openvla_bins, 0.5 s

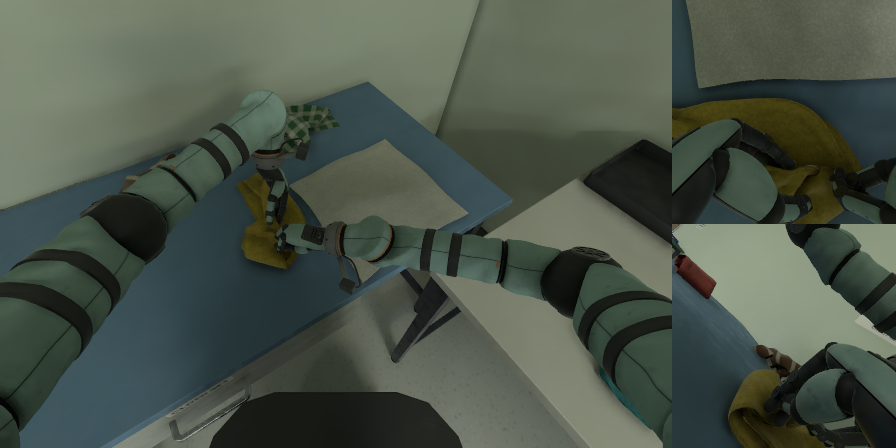R -112 49 618, -60 33 73, -76 -51 -39, 0, tips 11 48 99, 17 36 103, 4 32 101. L -128 -8 629, -15 99 -3, -10 -4 -99, 26, tips 13 -20 104, 17 -58 106, 4 -58 105. Base. Head 0 48. Camera 1365, 0 -57 -82

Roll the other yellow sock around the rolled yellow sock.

128 128 128 128 128 128 0 128 128 128 128 128 128 128 128 128 131 106 131 155 132 125 141 128 135 128 128 120 128 128 121 128 128 128 128 128 128
